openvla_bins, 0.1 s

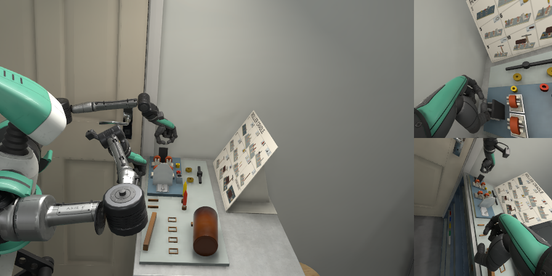R -261 146 1421, -10 93 35, 50 -26 83, 11, tips 18 28 106, 17 66 108, 6 43 74, -9 40 66, -21 39 59. L -175 28 1825, -9 93 37, -80 15 -58, 2, tips 18 -34 106, 19 -58 108, 6 -45 64, -10 -42 57, -22 -41 52. Base. Camera 1648, 10 -93 -35

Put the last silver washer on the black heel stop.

128 128 128 128 128 128 30 128 128 128 128 128 128 128 128 128 128 128 128 128 128 128 125 134 135 130 121 126 0 128 128 128 128 128 128 128 128 128 128 128 128 128 128 128 128 128 128
